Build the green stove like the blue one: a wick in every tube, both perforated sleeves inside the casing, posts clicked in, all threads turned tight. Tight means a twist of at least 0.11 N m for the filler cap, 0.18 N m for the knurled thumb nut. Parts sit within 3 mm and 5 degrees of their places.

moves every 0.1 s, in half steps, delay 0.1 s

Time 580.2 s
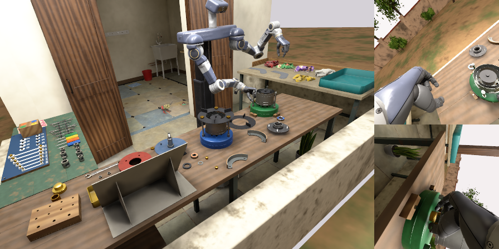C527 R631672671531558425592500538022t515521624i515572626m507543574r490540566l478539559e541627641 L680585682500600500452500588016t515475624i515432626m506456575r490460566l478461560e654589757

R490500497500442500500
R493498496501442498500
R493498494501442498500e440494445
R492498492500444500500
R492500490500448500500
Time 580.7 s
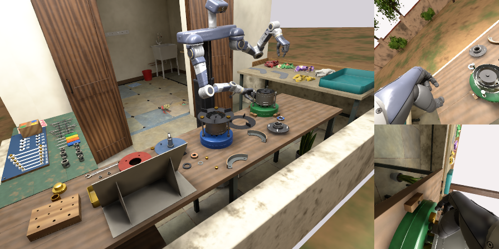C527 R630671672566557452559500581022t515521624i515572626m507543574r490540566l478539559e524626625 L680585683500600500452500588016t515475624i515432626m506456575r490460566l478461560e654589757

R494504490500466500500
hold
hold
hold
hold
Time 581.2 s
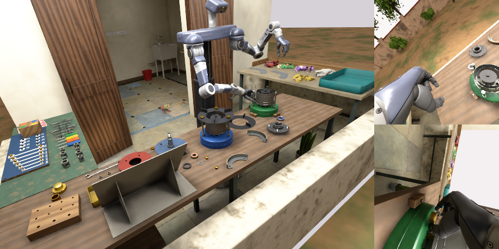C527 R630672672573557462546500589022t515521624i515572626m507543574r490540566l478539559e525622617 L680585683500600500452500588016t515475624i515432626m506456575r490460566l478461560e654589757

hold
R499500498
hold
R498500499
R498500499
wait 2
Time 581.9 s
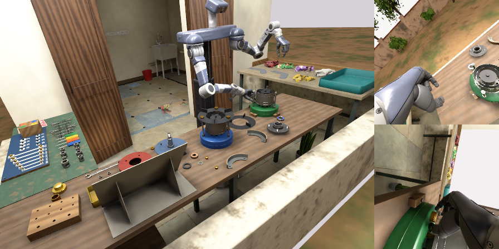C527 R630672671573557462546500589022t515521624i515572626m507543574r490540566l478539559e525622617 L680585683500600500452500588016t515475624i515432626m506456575r490460566l478461560e654589757

Rt500503500i500496500
Rt500505500i500494500
Ri500494500
Rt500504500i500494500
Rt500499500i500494500
Rt500503499i500496499
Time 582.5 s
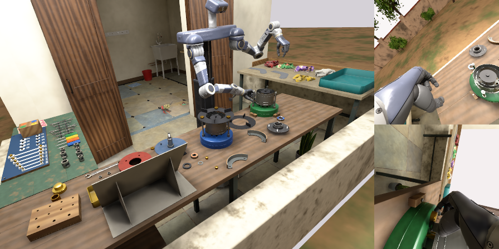C527 R630672671573557462546500589015t515525625i515565626m507543574r490540566l478539559e525622617 L680585683500600500452500588016t515475624i515432626m506456575r490460566l478461560e654589757

Rt501513497i502487496m500500498r500500498l501500499
Rt502523493i503479492m500500497r500500497l501500497
R498498499500502500500t502526492i504476490m500500497r500500497
R501498502500520500500m500500497r500500497l501500497
R502498507500542500500t502526492i504475490m500500497r500500497
